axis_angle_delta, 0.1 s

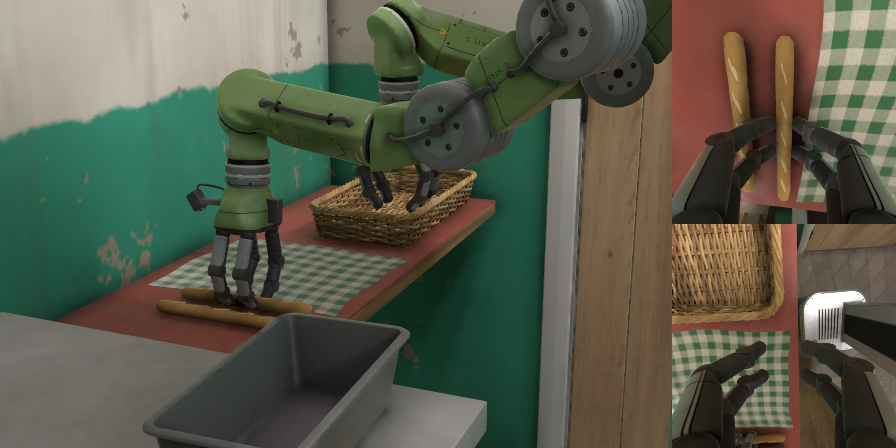R 356 -129 99, 0 0 -100, -100 7 0, 37, tips 18 -27 147, 18 26 146, -18 26 146, -18 -27 147. L 476 135 19, 0 10 -99, -5 -99 -10, 15, tips 18 15 147, 18 -16 146, -18 -16 146, -18 16 146. Base. Camera -115 1181 452, 39 -88 -27, -92 -40 -2

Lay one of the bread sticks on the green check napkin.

right position: 0.0 0.0 0.0; gripper: 3.8; index: 0.0 0.1 0.0; middle: 0.0 0.1 0.0; ring: 0.0 0.0 0.0
left position: 0.0 -0.8 0.8; rotation: -0.09 -0.05 0.99 6.5; gripper: 0.1; thumb: 0.0 -0.3 -0.1; index: 0.0 0.4 -0.1; middle: 0.0 0.5 -0.1; ring: 0.0 -0.4 -0.1
base: 0.0 0.0 0.0
